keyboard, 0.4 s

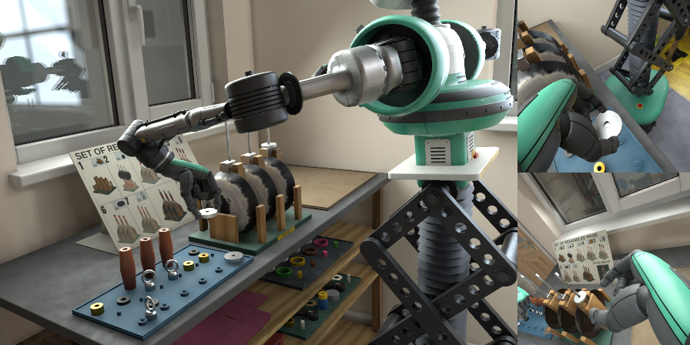R 186 106 1472, -50 47 -72, -82 0 57, 21, tips 14 22 125, 15 72 126, 6 43 74, -10 40 66, -22 39 59. L -135 334 999, 28 91 -30, -73 0 -68, 24, tips 15 -20 124, 16 -72 125, 6 -45 63, -10 -42 56, -22 -41 51. Base. Camera 490, -1 25 97, 100 6 0

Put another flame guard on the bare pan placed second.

L> d15 r82 w45 x15
